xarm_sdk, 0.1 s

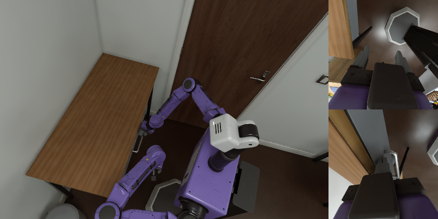R 505 -230 75, 45 24 -86, -87 -11 -49, 1. L 296 23 262, 1 0 -100, -98 -21 -1, 74. Base. Camera 228 375 1365, 13 -56 -82, -90 -41 14
right.set_servo_cartesian([504.7, -230.3, 75.0, -150.4, 9.1, -77.9])
right.set_gripper_position(10)
left.set_servo_cartesian([296.1, 23.2, 262.4, -179.7, 0.1, -77.6])
left.set_gripper_position(670)
base.move(0.0, 0.0, 0.0)

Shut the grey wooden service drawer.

right.set_servo_cartesian([505.3, -230.2, 75.3, -149.7, 9.1, -77.8])
right.set_gripper_position(52)
left.set_servo_cartesian([297.3, 23.4, 262.0, -179.7, 0.2, -77.6])
base.move(-0.1, 0.0, 0.0)
